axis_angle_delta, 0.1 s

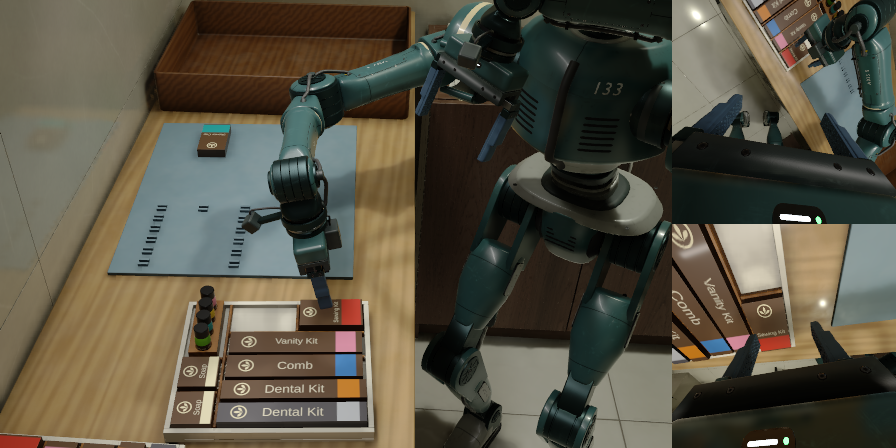R 550 -184 77, -13 14 -98, -75 -66 0, 72. L 419 -47 349, 24 -21 -95, -18 -97 17, 110. Base. Camera 1298 415 956, -62 -48 -62, -61 80 0

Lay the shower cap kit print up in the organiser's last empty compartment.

right position: -2.0 -4.0 0.2; rotation: -0.08 -0.07 0.99 6.9
left position: 0.0 0.0 0.0
base: 0.0 0.0 0.0
